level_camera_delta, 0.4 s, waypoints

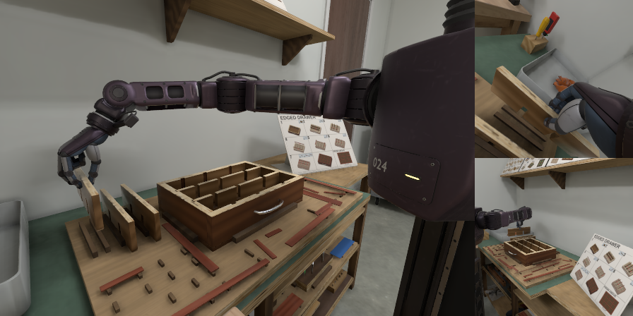R -329 165 439, -1 100 0, -73 0 -69, 7, tips 13 29 104, 20 49 105, 5 49 105, -8 34 50, -17 33 45. Base. Camera 322, 0 25 97, 100 0 0

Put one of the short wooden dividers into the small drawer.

R500483500500501499493t502515495i499493497m500494497r500501498l500500500 B500500500
